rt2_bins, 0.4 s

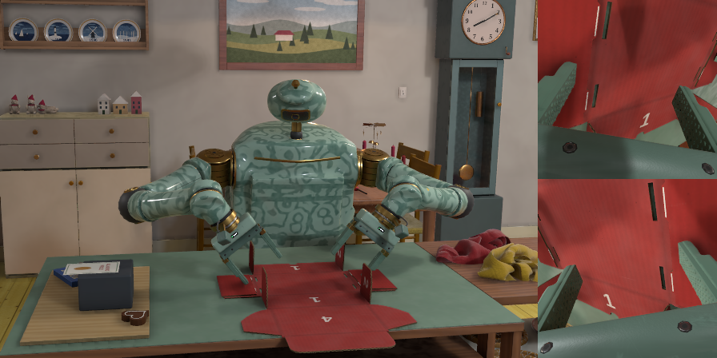R 565 -154 49, 0 61 -79, 1 -79 -61, 90. L 565 66 51, 0 -62 -78, -1 -78 62, 90. Base. Camera 2117 -384 545, -97 16 -18, 16 99 1

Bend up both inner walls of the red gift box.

0 128 118 151 118 128 127 46 128 136 151 138 129 128 47 128 128 128
